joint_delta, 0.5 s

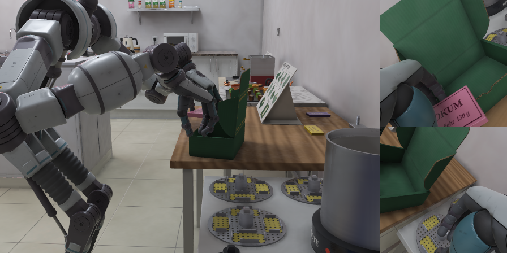R joints 24 63 8 131 64 -73 10, 558 -363 194, 0 0 -100, 91 41 0, 21, tips 21 37 153, 30 78 154, 6 79 154. L joints 64 36 -47 134 32 -92 42, 573 30 174, 2 -2 -100, -91 41 -3, 65, tips 21 -11 153, 30 -96 155, 6 -97 155. Torso joints 428. Base. Camera 596 -1488 492, -5 97 -25, 100 5 -1

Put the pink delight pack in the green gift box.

R499500502501500500500499t500500500i500500500m500500500 L544350419386378441579485t501487500i500510499m500504499 B500500500
